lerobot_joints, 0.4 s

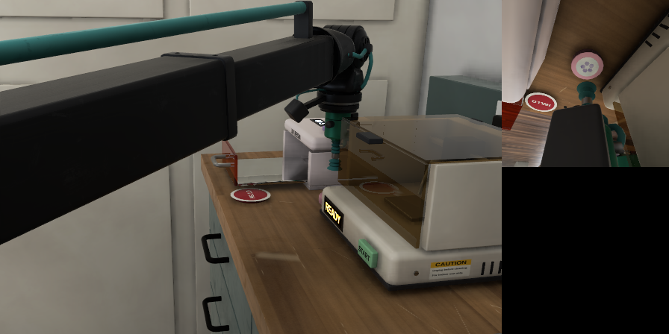R joints 89 95 246 226 0 -95 6, 72 -949 59, 0 0 -100, -100 9 0, 40. Torso joints 530. Camera -254 -213 296, 53 -80 -28, -83 -56 1
{"j1.pos": 88.7, "j2.pos": 95.0, "j3.pos": 246.4, "j4.pos": 226.2, "j5.pos": 0.0, "j6.pos": -94.9, "j7.pos": 6.3, "grip.pos": 100, "t1.pos": 529.7}

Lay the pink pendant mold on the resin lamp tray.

{"j1.pos": 88.9, "j2.pos": 94.7, "j3.pos": 245.8, "j4.pos": 225.7, "j5.pos": -0.1, "j6.pos": -94.6, "j7.pos": 6.1, "grip.pos": 100, "t1.pos": 529.7}
